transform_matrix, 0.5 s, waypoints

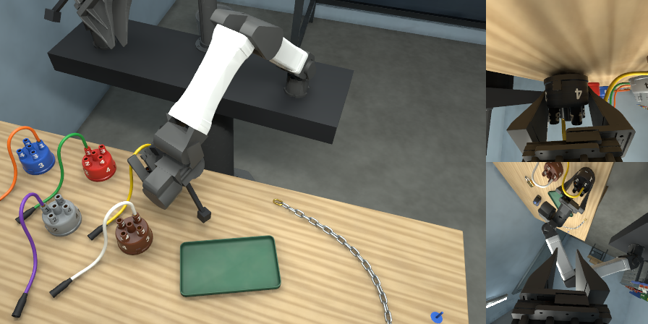R 352 -15 319, 35 74 -58, -90 9 -42, 34. L 441 81 34, -30 -73 -61, 93 -37 -1, 69. Camera 907 447 783, -60 -21 -78, -34 94 1
right matrix: 0.259 -0.902 0.345 0.352 -0.665 0.093 0.741 -0.015 -0.701 -0.421 -0.576 0.319; gripper: 0.034
left matrix: 0.215 0.931 -0.296 0.441 0.576 -0.366 -0.731 0.081 -0.789 -0.013 -0.615 0.034; gripper: 0.069

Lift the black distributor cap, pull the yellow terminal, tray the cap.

right matrix: 0.266 -0.903 0.337 0.364 -0.663 0.083 0.744 0.014 -0.700 -0.422 -0.576 0.300
left matrix: 0.118 0.985 0.127 0.475 0.456 0.060 -0.888 0.068 -0.882 0.163 -0.442 0.095; gripper: 0.059
